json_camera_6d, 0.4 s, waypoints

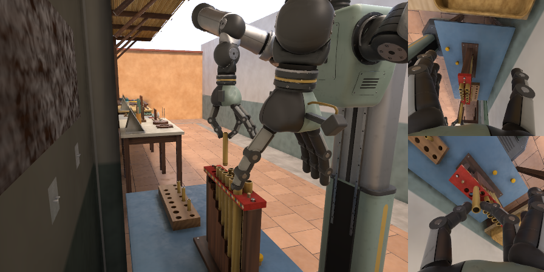R 67 -8 823, 0 98 19, 93 7 -36, 12, tips 0 -16 145, 23 90 139, 0 14 146, -23 90 138. L 127 66 446, -4 93 35, -95 7 -30, 126, tips 0 76 145, 23 -74 147, 0 -74 147, -23 -74 147. Base. Camera 567, 0 -98 -20
{"right": {"position": [0.067, -0.008, 0.823], "rotation": [0.362, -0.175, 0.915, 0.932, 0.067, -0.356], "gripper": 0.012, "thumb": [0.000, -0.016, 0.145], "index": [0.023, 0.090, 0.139], "middle": [0.000, 0.014, 0.146], "ring": [-0.023, 0.090, 0.138]}, "left": {"position": [0.127, 0.066, 0.446], "rotation": [0.301, 0.350, -0.887, -0.953, 0.070, -0.296], "gripper": 0.126, "thumb": [0.000, 0.076, 0.145], "index": [0.023, -0.074, 0.147], "middle": [0.000, -0.074, 0.147], "ring": [-0.023, -0.074, 0.147]}, "base": [0.000, 0.000, 0.000]}

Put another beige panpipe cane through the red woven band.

{"right": {"position": [0.076, -0.001, 0.797], "rotation": [0.361, -0.169, 0.917, 0.932, 0.064, -0.355], "gripper": 0.000, "thumb": [0.000, -0.013, 0.144], "index": [0.023, 0.090, 0.139], "middle": [0.000, 0.009, 0.144], "ring": [-0.023, 0.090, 0.138]}, "left": {"position": [0.127, 0.065, 0.447], "rotation": [0.301, 0.349, -0.887, -0.953, 0.069, -0.296], "gripper": 0.126, "thumb": [0.000, 0.076, 0.145], "index": [0.023, -0.074, 0.147], "middle": [0.000, -0.074, 0.147], "ring": [-0.023, -0.074, 0.147]}, "base": [0.000, 0.000, 0.000]}
